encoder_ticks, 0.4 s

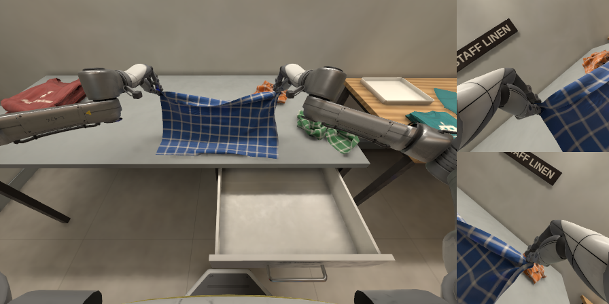R joints 55 59 -56 108 19 -45 66, 771 -197 1019, 51 15 -85, 81 24 53, 0, tips 18 46 135, 26 54 136, 6 53 137, -12 52 131. L joints 62 73 -71 105 14 -28 80, 771 280 1019, 51 -15 -85, -81 24 -53, 0, tips 16 -38 136, 26 -53 135, 8 -54 137, -11 -51 132. Torso joints 669. Base. Head 0 49. Camera 134 1 1365, 66 0 -75, 0 -100 0
2672,2721,1409,3278,2259,1534,2800,0,18,46,135,26,54,136,6,53,137,-12,52,131,2749,2877,1238,3242,2213,1727,2953,0,16,-38,136,26,-53,135,8,-54,137,-11,-51,132,669,0,0,2048,2047,2601

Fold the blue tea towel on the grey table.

2677,2656,1398,3153,2250,1595,2770,0,19,61,130,23,45,132,6,48,133,-12,52,131,2741,2796,1241,3125,2206,1750,2933,0,18,-56,130,23,-44,132,6,-48,133,-11,-51,132,669,0,0,2048,2048,2601
